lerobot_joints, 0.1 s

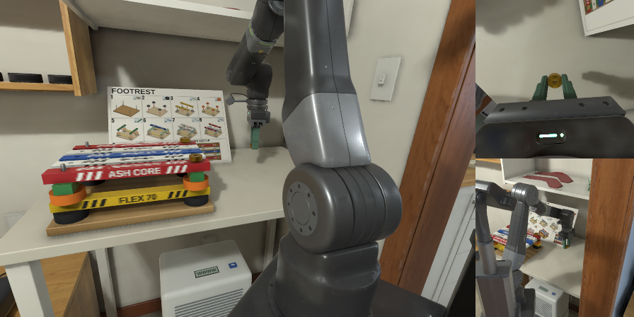R joints 37 30 87 0 63 -76, 400 -339 96, 0 -1 -100, 63 -78 1, 27. Torso joints 431. Base. Camera 12 324 286, 54 -79 -30, -82 -58 4
{"j1.pos": 36.9, "j2.pos": 30.3, "j3.pos": 86.7, "j4.pos": -0.4, "j5.pos": 62.5, "j6.pos": -75.8, "grip.pos": 25, "t1.pos": 431.3, "forward.pos": 0.0, "left.pos": 0.0, "turn_left.pos": 0.0}

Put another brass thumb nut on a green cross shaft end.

{"j1.pos": 31.7, "j2.pos": 25.3, "j3.pos": 91.5, "j4.pos": 0.1, "j5.pos": 63.3, "j6.pos": -82.6, "grip.pos": 0, "t1.pos": 431.3, "forward.pos": 0.0, "left.pos": 0.2, "turn_left.pos": 0.0}
